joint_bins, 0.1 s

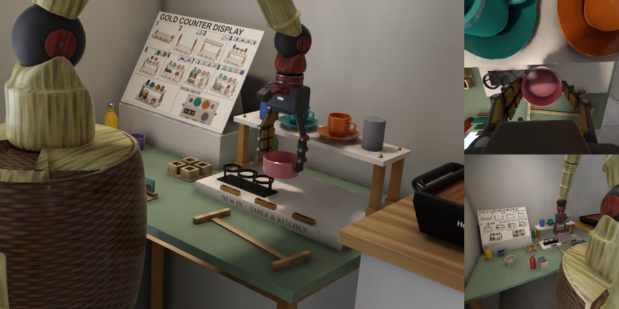R joints 30 20 37 89 1 33 -15, 511 -275 97, 0 1 -100, -27 -96 -1, 86. Torso joints 263. Base. Camera -961 -854 635, 85 41 -32, 45 -89 5

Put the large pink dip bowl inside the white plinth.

137 132 127 123 128 130 119 162 128 128 128 128
